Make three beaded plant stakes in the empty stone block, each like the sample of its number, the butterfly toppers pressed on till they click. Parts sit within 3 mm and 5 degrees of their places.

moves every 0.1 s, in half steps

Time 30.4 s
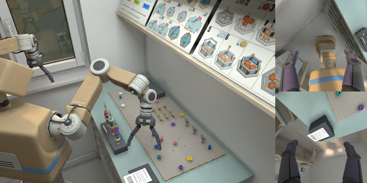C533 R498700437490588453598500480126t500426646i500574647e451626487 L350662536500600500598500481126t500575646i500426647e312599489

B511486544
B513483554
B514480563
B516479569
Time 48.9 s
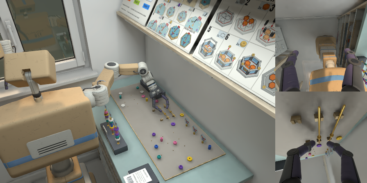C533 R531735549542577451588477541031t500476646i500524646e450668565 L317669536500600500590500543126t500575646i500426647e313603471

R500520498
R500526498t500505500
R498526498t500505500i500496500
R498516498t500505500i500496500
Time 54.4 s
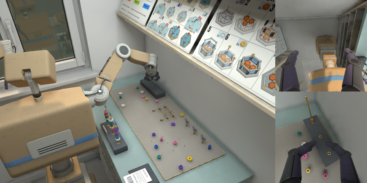C533 R516717610504580560600496499029t500476646i500522647e469634553 L317669536500600500590500543126t500575646i500426647e313603471

R515504434463490494500i500504500
R515504434463490494500t500500501
R515506436465490494500t500501500
R515508436465490492500
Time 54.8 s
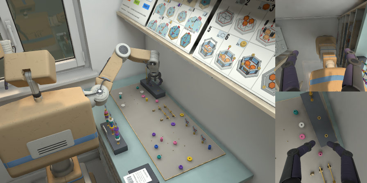C533 R519719598504592540599493507032t500476646i500524647e469634553 L317669536500600500590500543126t500575646i500426647e313603471

R515508434465492490500
R515508434465492490500i500499500
R515506434465492490500
R513508435465492490500
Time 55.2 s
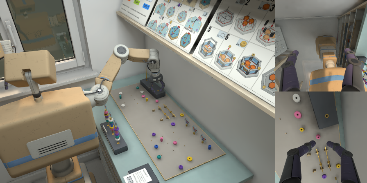C533 R523721582510599512598488517030t500476646i500523647e467637555 L317669536500600500590500543126t500575646i500426647e313603471

R513508435466494488500
R513508435466494486500
R513508435466494486500
R513510435466494486500
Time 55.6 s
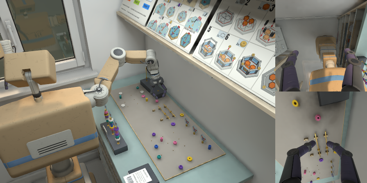C533 R527724567519597488595484526030t500476646i500523647e463643559 L316669536500600500590500543126t500575646i500426647e313603471

R513510435468494486500
R513510437470494485500e471540517
R512512443470496485500
R508514453472496485500
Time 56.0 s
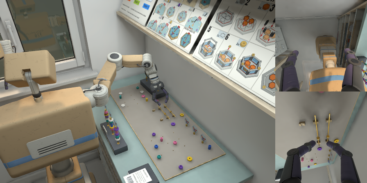C533 R530727554530589467592481533030t500476646i500523647e457652563 L316669536500600500590500543126t500575646i500426647e313603471

R507518461476496486500
R503522470478496488500
R501524484482498489500
R497526495484498489500
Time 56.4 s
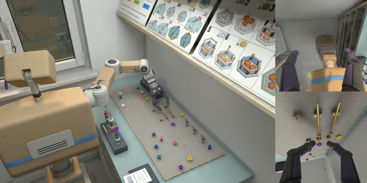C533 R531732549539580455590478539030t500476646i500523647e452663565 L317669536500600500590500543126t500575646i500426647e313603471

R498520498489498492500
R498512498493498495500
R498504498
hold
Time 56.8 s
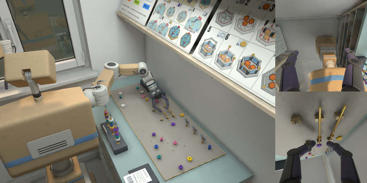C533 R531735549542576451588477541030t500476646i500523647e450668565 L317669536500600500590500543126t500575646i500426647e313603471

hold
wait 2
R500508498500502500500t500504500i500494500
R500520498
R500526498t500504501i500494500
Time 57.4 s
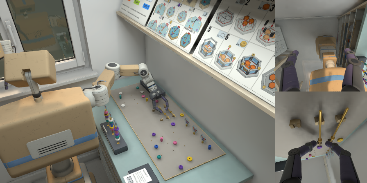C533 R531739550542576451589477540022t500480646i500519647e451669565 L317669536500600500590500543126t500575646i500426647e313603471

R500526498t500504500i500494499
R499518496t500505500i500494500
R498508498t500506500i500495500
Rt500505500i500495500
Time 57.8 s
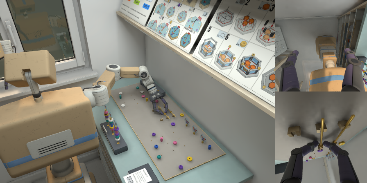C533 R531742550542576451589477540010t500485646i500513647e452672565 L316669536500600500590500543126t500575646i500426647e313603471

Rt500505500i500495500
Rt500505500i500495500
R501498496t500505500i500495500
Rt500505500i500495500
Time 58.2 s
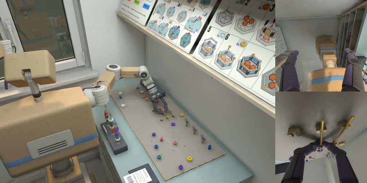C533 R531743550542576451589477540002t500490647i500509647e452672565 L317669536500600500590500543126t500575646i500426647e313603471

Rt500503499i500495498
R498494498t500505497i500490495
R498480498502500500500
R498462502504500503500t500503498i500495497
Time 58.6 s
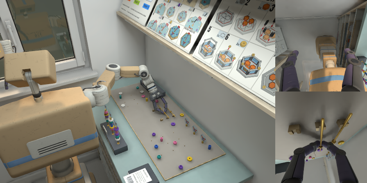C533 R531740550541577451589477540000t500490646i500507647e452671565 L317669536500600500590500543126t500575646i500426647e313603471

R493452517509502506500i500496498
R488454533516504511500
R486460546524504514500t500503499i500496498
R487466555528504515500
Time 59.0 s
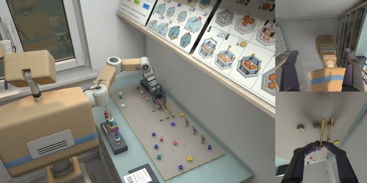C533 R529732559533586462592480535001t500490646i500508646e454660564 L317669536500600500590500543126t500575646i500426647e313603471

R484468556530504517500
R484470556532504516500
R482470558532504516500
R482472558532506516500
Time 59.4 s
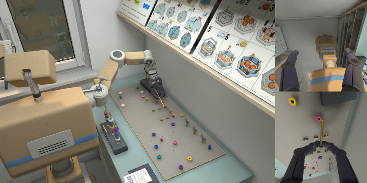C533 R525726573522596482595484527001t500490646i500508646e461648561 L317669536500600500590500543126t500575646i500426647e313603471

R482472558532506514500e530452477
R484472556532506514500e524460478
R482472556534506512500e521470481
R482472558534506512500
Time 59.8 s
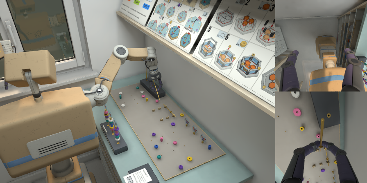C533 R521721587512599506597487519001t500490646i500508646e466638556 L317669536500600500590500543126t500575646i500426647e313602471

R482474556533508512500
R482474558535508510500
R480474557535508510500
R480472557535508508500
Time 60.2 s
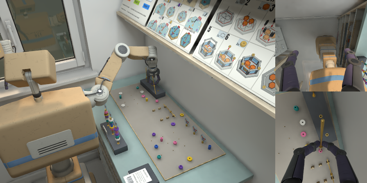C533 R517716601505595530599491510001t500490646i500508646e468634553 L317669536500600500590500543126t500575646i500426647e313603471

R482474556535508508500
R480474557535508508500
R483476554535508506500
R483478550534508506500
